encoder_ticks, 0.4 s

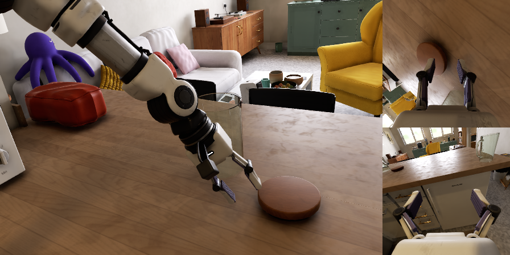R joints 111 43 105 99 -72 6, 582 -330 98, 76 64 -7, 63 -77 -14, 96. L joints 130 42 92 -5 -12 40, 625 480 84, 48 -15 -86, -83 24 -50, 46. Torso joints 746. Camera 450 4 460, 17 89 -43, 97 -24 -11
3314,2540,3247,3176,1232,2117,96,3530,2525,3098,1992,1916,2501,46,746

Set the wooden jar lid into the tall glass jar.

3314,2540,3247,3175,1231,2118,96,3476,2481,3128,1968,2118,2707,46,746
